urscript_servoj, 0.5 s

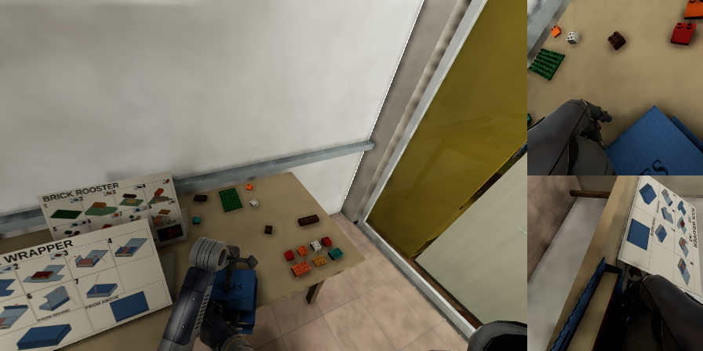R joints 7 -31 -55 103 -48 -23 -39, 295 106 801, 81 -7 -58, 11 99 4, 52, tips 7 2 123, 11 94 124, 6 44 74, -10 40 66, -21 40 60. L joints -31 8 11 107 -4 -92 5, 396 79 807, -24 6 -97, -94 22 24, 73, tips 16 13 123, 15 -106 124, 6 -44 75, -10 -40 66, -21 -39 60. Torso joints 570. Base. Camera 110 -9 1445, 79 -6 -61, -7 -100 0
servoj([0.1176, -0.5373, -0.9658, 1.7910, -0.8429, -0.3929, -0.6769]) # right
rq_move(117) # right
set_thumb([0.007, 0.002, 0.123]) # right
set_index([0.011, 0.094, 0.124]) # right
set_middle([0.006, 0.044, 0.074]) # right
set_ring([-0.010, 0.040, 0.066]) # right
set_little([-0.021, 0.040, 0.060]) # right
servoj([-0.5457, 0.1366, 0.2003, 1.8678, -0.0664, -1.6087, 0.0953]) # left
rq_move(62) # left
set_thumb([0.016, 0.013, 0.123]) # left
set_index([0.015, -0.106, 0.124]) # left
set_middle([0.006, -0.044, 0.075]) # left
set_ring([-0.010, -0.040, 0.066]) # left
set_little([-0.021, -0.039, 0.060]) # left
set_torso([0.570])
set_base([0.000, 0.000, 0.0000])

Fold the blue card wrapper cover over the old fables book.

servoj([0.1501, -0.5262, -0.9809, 1.7599, -0.8356, -0.4404, -0.6666]) # right
rq_move(159) # right
set_thumb([0.032, 0.007, 0.125]) # right
set_index([0.023, 0.083, 0.127]) # right
set_middle([0.005, 0.044, 0.075]) # right
set_ring([-0.010, 0.041, 0.067]) # right
set_little([-0.021, 0.039, 0.059]) # right
servoj([-0.5500, 0.0893, 0.1971, 1.8633, -0.0661, -1.5360, 0.1083]) # left
rq_move(88) # left
set_thumb([0.021, 0.013, 0.123]) # left
set_index([0.015, -0.105, 0.124]) # left
set_ring([-0.011, -0.040, 0.066]) # left
set_little([-0.021, -0.038, 0.060]) # left
set_torso([0.567])
set_base([0.000, 0.000, 0.0002])
